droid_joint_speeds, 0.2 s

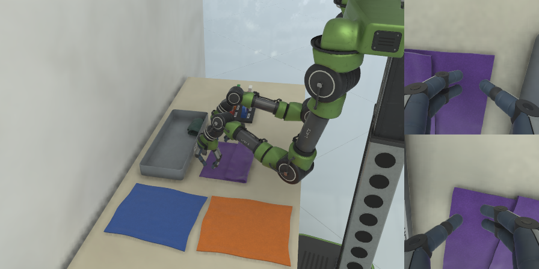R joints -8 8 96 10 -66 163, 568 -133 51, -2 -1 -100, -91 -40 2, 25, tips 0 -21 145, 12 21 147, -12 21 147. L joints -21 7 97 -18 -69 -151, 544 74 52, -2 -1 -100, 99 12 -2, 23, tips 0 20 145, 12 -21 146, -12 -20 146. Torso joints 658. Base. Camera 5 1274 1080, 36 -75 -55, -91 -40 -4

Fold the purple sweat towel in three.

[0.00, 0.16, -0.25, -0.04, -0.01, 0.03, 0.79, 0.000, 0.000, 0.000, 0.000, 0.000, 0.000, 0.000, 0.000, 0.000, 0.08, 0.14, -0.22, 0.08, 0.01, -0.07, 0.80, 0.000, 0.011, 0.005, 0.000, -0.005, 0.004, 0.000, -0.003, 0.005, 0.000, 0.000, 0.000, 0.00]
